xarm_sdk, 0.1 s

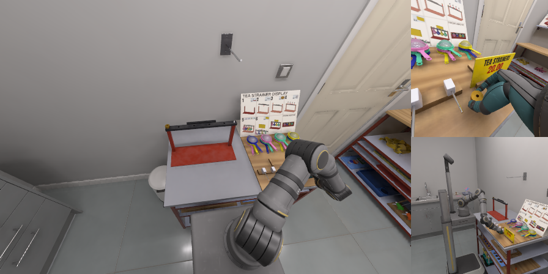R 310 -437 854, 45 28 -85, 53 -85 0, 11, tips 13 22 104, 13 54 105, 6 37 55. Base. Head -8 47. Camera 18 146 1553, 68 -9 -73, -14 -99 0
arm.set_servo_cartesian([309.7, -437.3, 854.4, -179.9, -32.0, 31.9])
arm.set_gripper_position(112)
arm.move_thumb(13.1, 22.2, 104.0)
arm.move_index(12.6, 54.3, 105.1)
arm.move_middle(5.7, 36.5, 54.5)
base.move(0.0, 0.0, 0.0)
head.move(-8.0, 47.1)

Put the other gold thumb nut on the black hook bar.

arm.set_servo_cartesian([293.3, -443.2, 895.1, -179.4, -32.4, 32.6])
arm.set_gripper_position(0)
arm.move_thumb(13.9, 31.5, 101.7)
arm.move_index(14.4, 44.8, 102.7)
arm.move_middle(5.7, 37.5, 52.8)
